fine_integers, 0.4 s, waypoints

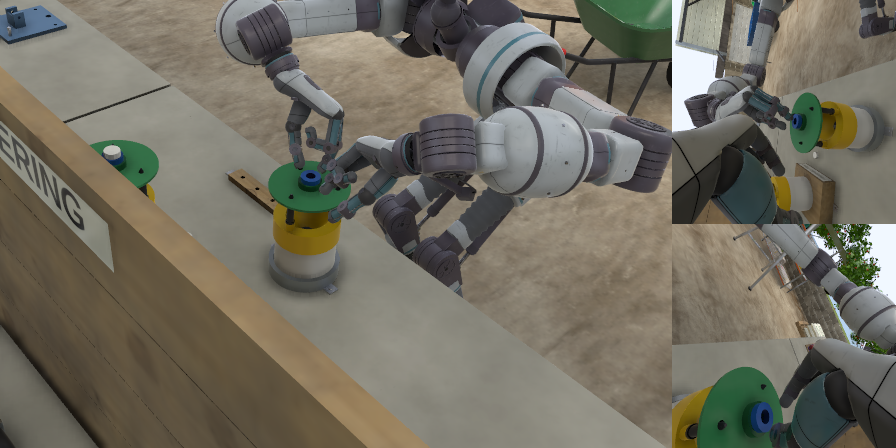R 709 306 278, 29 35 -89, -67 74 7, 11, tips 21 36 153, 23 80 155, 9 54 90. L 766 476 327, 64 -21 -74, 32 95 0, 31, tips 21 -22 153, 21 -94 154, 9 -54 93. Camera 1360 1361 1159, -43 -63 -64, -86 51 8
70934,30617,27752,-9569,25349,3270,1054,2126,3605,15286,2310,8036,15489,871,5363,8960,76570,47597,32662,3853,23767,-1522,3110,2150,-2233,15327,2148,-9361,15446,884,-5407,9303

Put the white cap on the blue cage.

74588,32518,30893,-7218,26407,2260,1106,2137,3585,15290,2321,7955,15483,873,5452,9283,76528,47583,32695,3853,23765,-1520,3101,2121,-2207,15328,2116,-9426,15434,883,-5417,9282
